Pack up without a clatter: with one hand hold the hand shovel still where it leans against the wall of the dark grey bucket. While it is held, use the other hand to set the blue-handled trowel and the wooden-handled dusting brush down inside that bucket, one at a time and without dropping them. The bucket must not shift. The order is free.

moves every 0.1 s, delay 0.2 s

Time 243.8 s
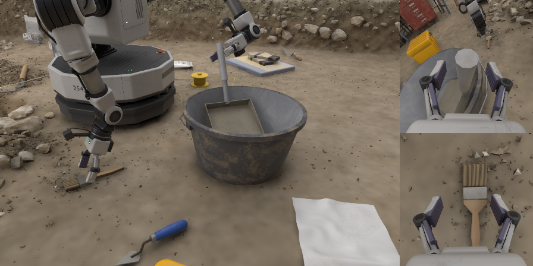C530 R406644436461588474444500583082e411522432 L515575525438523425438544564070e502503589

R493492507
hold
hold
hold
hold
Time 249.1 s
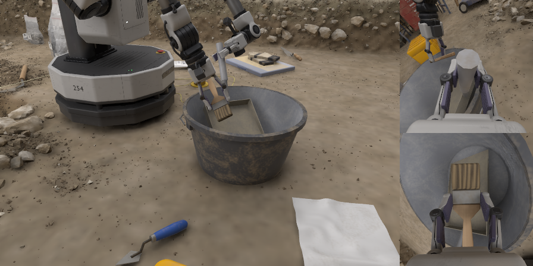C530 R517600459540591499409540485049e453480468 L515575524439523424437544564025e502503589

R524530491502490516500
R520531491500491518500
R517530491498492518500
R514529492496493517500
R511531494495493516500
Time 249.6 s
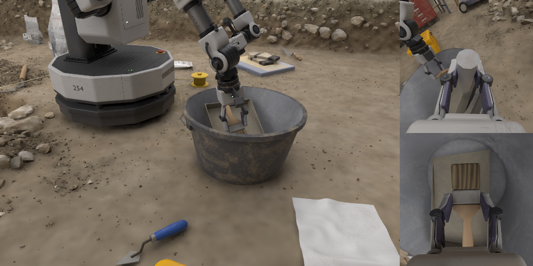C530 R528615454513599505405514472049e471504476 L515575524439523424437544564025e502503589

R507531497496495510500
R503529500498497504500
R500518500499499501500
hold
hold
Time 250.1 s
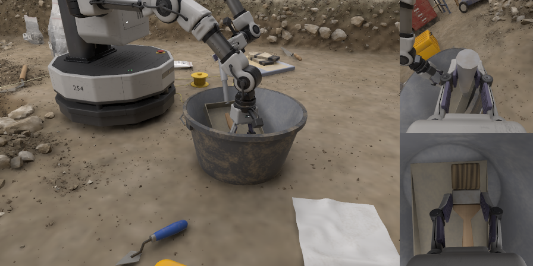C530 R531630453496600500407497464049e477526481 L515575524439523424437544564025e502502589

R500498501
R500500501
R500508500
R499517499
R499522499499500500500
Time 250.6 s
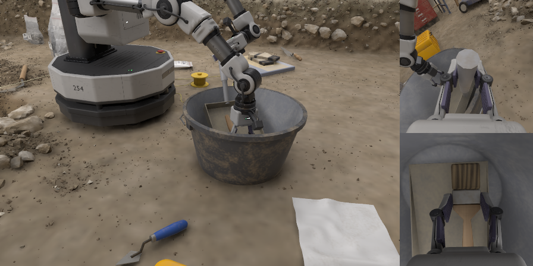C530 R531632452496600500407497464049e477528481 L515575524439523424437544564025e502503589

R500522499
R500518500499500499500
R499515500
R499511500
R499509500
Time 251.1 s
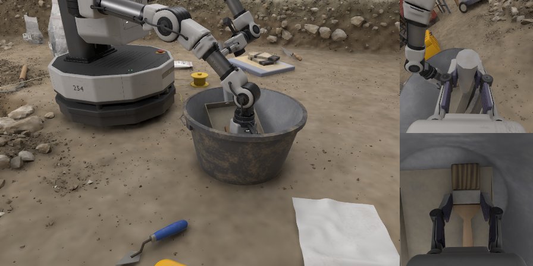C530 R531642452497600499407497464049e476540482 L515575524439523424437544564025e502503589

R499503500
R498503501
hold
hold
R498503501500500500513
hold
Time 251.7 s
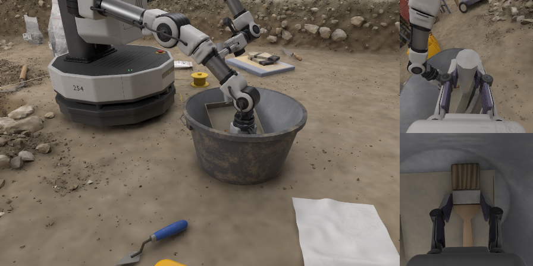C530 R532643452497600499407497464049e476544482 L515575524439523424438544564025e502503589

hold
hold
R499495501
R499484501
R500471500
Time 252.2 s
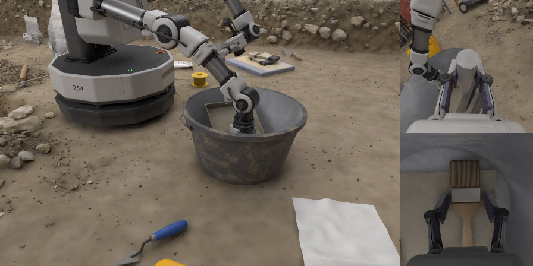C530 R531644452497600499407497464062e476544482 L515575524439523424437544564025e502503589

R499458498499504500500
R497449495499509499500
R495445492498513499500
R493445490498516499500
R491446488497517499500
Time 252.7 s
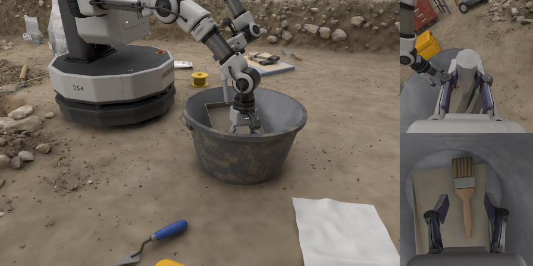C530 R531623450499600497403498475062e476519479 L515575524439523424437544564025e502503589

R489447486497517498500
R485450481497517498500
R481454477496518499500
R475465470496518499500
R472478465496518499500
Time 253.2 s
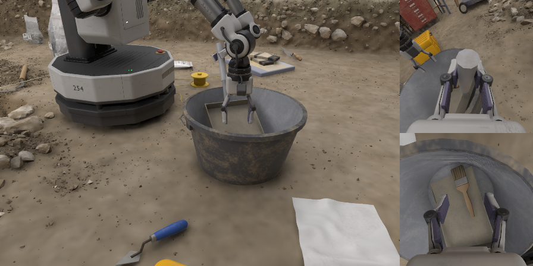C530 R524597441501600492400502506062e467495474 L515575524439523424438544564025e502503589

R469494460495518499500
R468507459495517498500
R467518460495516498500
R468524463495515498500
R469529464495515499500
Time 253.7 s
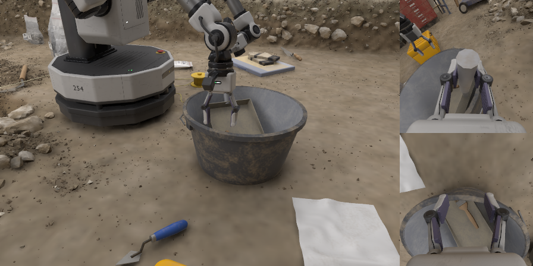C530 R509595421502599484407507535062e454493461 L515575524439523424438544564025e502503589

R469531465495514499500
R470532466494514499500
R470532467494514498500
R469534468494514499500
R469534469493514500500
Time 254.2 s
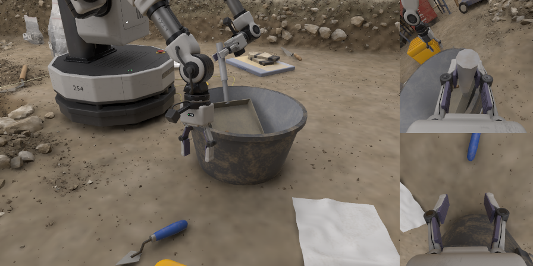C530 R492614400499597476421514559062e448505451 L515575524439523424438544564025e502503589

R469534470492515500500
R471533473492514500500
R478531481494511500500
R487526489496506500500
R494516495498503500500
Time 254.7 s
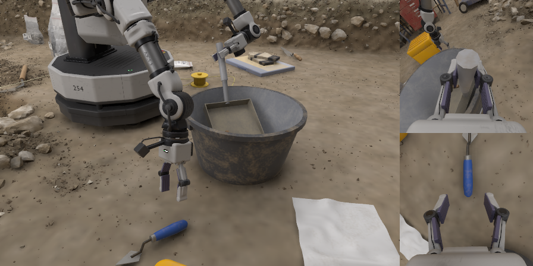C530 R479631387493594467436521574062e447521447 L515575524439523424438544564025e502503589

hold
R499499500499500500500
hold
hold
R498507497500500500493
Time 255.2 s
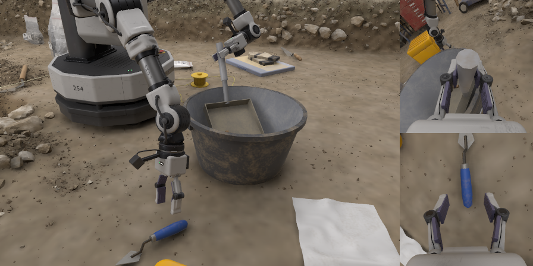C530 R479634386493594466437522575062e448526447 L515575524439523424438544564025e502503589

R496517493
R495523491
R495522490
R495522491499499500500
R496520492
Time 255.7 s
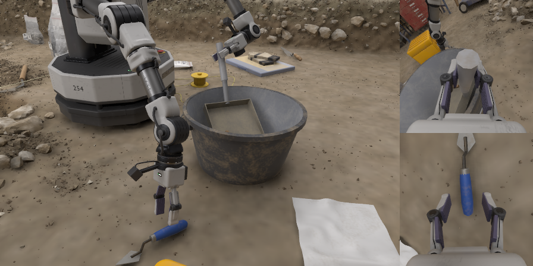C530 R477644382492594466437522575055e448538448 L515575524439523424438544564025e502503589

R497516493
R497512495
R498506498
R499501500
hold
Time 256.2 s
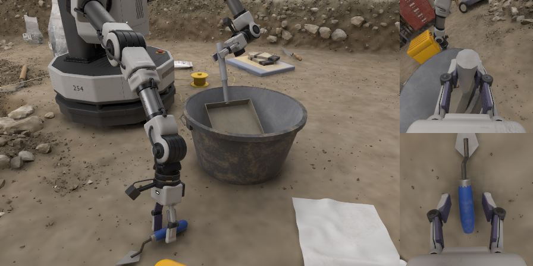C530 R476651379492594466437522574055e447552451 L515575524439523424438544564025e502503589

hold
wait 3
R499497502
hold
hold
hold
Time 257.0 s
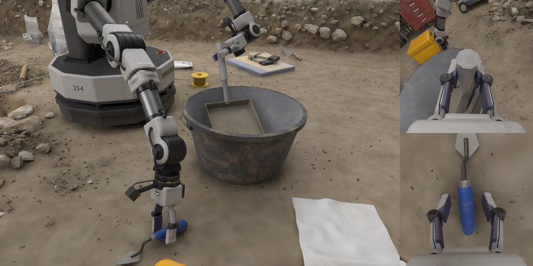C530 R476651379493594465437522574055e447551450 L515575524439523424438544564025e502503589

R499498501500500500460
R499498501500500500460
R499498501500500499460
R500498501500500499467
hold
